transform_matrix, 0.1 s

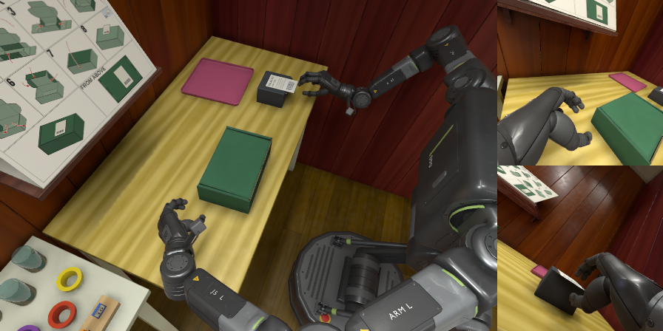R 468 -434 80, 86 5 -50, 50 3 86, 33, tips 15 23 124, 24 71 125, 6 71 125, -10 40 66, -22 39 59. L 600 235 129, -9 -76 -64, -98 19 -9, 47, tips 15 -15 124, 24 -78 125, 6 -77 125, -10 -40 66, -21 -39 59. Base. Camera 351 528 852, 19 -55 -81, -93 -37 4
right matrix: -0.055 0.503 0.863 0.468 0.999 0.030 0.046 -0.434 -0.002 0.864 -0.504 0.080; gripper: 0.033; thumb: 0.015 0.023 0.124; index: 0.024 0.071 0.125; middle: 0.006 0.071 0.125; ring: -0.010 0.040 0.066; little: -0.022 0.039 0.059
left matrix: -0.188 -0.978 -0.094 0.600 -0.619 0.193 -0.761 0.235 0.762 -0.085 -0.642 0.129; gripper: 0.047; thumb: 0.015 -0.015 0.124; index: 0.024 -0.078 0.125; middle: 0.006 -0.077 0.125; ring: -0.010 -0.040 0.066; little: -0.021 -0.039 0.059
base: 0.000 0.000 0.000

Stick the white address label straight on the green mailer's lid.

right matrix: -0.053 0.503 0.862 0.468 0.999 0.029 0.044 -0.433 -0.003 0.864 -0.504 0.081; gripper: 0.032; thumb: 0.015 0.024 0.124; index: 0.024 0.070 0.125; little: -0.022 0.039 0.060
left matrix: -0.188 -0.978 -0.094 0.600 -0.618 0.192 -0.762 0.235 0.763 -0.085 -0.640 0.129; thumb: 0.015 -0.016 0.124; index: 0.024 -0.077 0.125; ring: -0.010 -0.040 0.065
